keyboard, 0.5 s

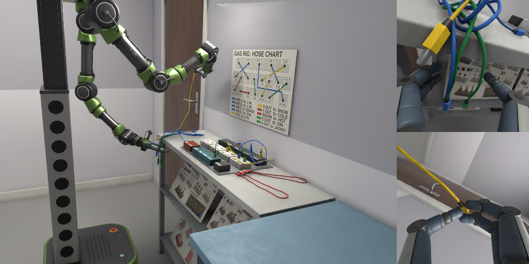R -6 84 1862, -45 23 86, -53 -84 -5, 0, tips 0 -8 130, 12 12 132, -12 0 128. L -185 553 1741, 90 38 24, 32 -19 -93, 78, tips 0 48 146, 12 -46 147, -12 -47 147. Base. Camera 1334, 1 24 97, 100 -3 0

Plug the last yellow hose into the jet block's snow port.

L> x12 thumb 0 -5 -4 index 0 7 -6 middle 0 8 -6
